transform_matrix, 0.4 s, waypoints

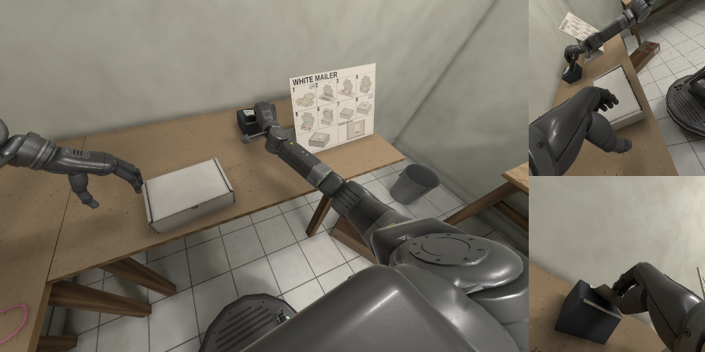R 730 -348 892, 77 -19 -61, 60 -13 79, 0, tips 15 42 123, 21 53 125, 4 53 125, -13 50 121, -27 51 109. L 482 149 949, -14 4 -99, -11 99 5, 75, tips 15 -2 124, 22 -92 125, 4 -92 125, -13 -92 122, -28 -94 107. Base. Head -27 46. Camera 100 -37 1339, 55 -32 -77, -46 -89 3
right matrix: 0.225 0.598 0.769 0.730 0.974 -0.126 -0.187 -0.348 -0.015 0.792 -0.611 0.892; gripper: 0.000; thumb: 0.015 0.042 0.123; index: 0.021 0.053 0.125; middle: 0.004 0.053 0.125; ring: -0.013 0.050 0.121; little: -0.027 0.051 0.109
left matrix: -0.984 -0.105 -0.142 0.482 -0.111 0.993 0.036 0.149 0.137 0.052 -0.989 0.949; gripper: 0.075; thumb: 0.015 -0.002 0.124; index: 0.022 -0.092 0.125; middle: 0.004 -0.092 0.125; ring: -0.013 -0.092 0.122; little: -0.028 -0.094 0.107
base: 0.000 0.000 0.000
head: -0.478 0.811

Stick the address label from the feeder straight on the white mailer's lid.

right matrix: 0.223 0.636 0.739 0.745 0.975 -0.131 -0.182 -0.349 -0.019 0.761 -0.649 0.923; thumb: 0.017 0.054 0.119; index: 0.020 0.046 0.122; middle: 0.005 0.049 0.123; ring: -0.013 0.050 0.120
left matrix: -0.984 -0.105 -0.142 0.482 -0.111 0.993 0.036 0.149 0.137 0.051 -0.989 0.949
